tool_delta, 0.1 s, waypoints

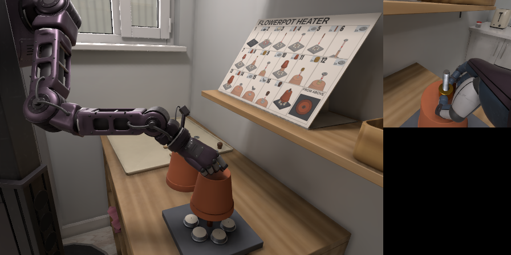R 79 322 539, 45 79 41, 72 -5 -70, 10, tips 15 23 91, 15 53 92, 5 38 53, -8 36 47, -18 35 43. Base. Camera 1319, 2 37 93, 100 -5 0

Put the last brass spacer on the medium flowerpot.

R497500505500500500490t500504497i502492496m500500500r500500500l501499501 B500500500
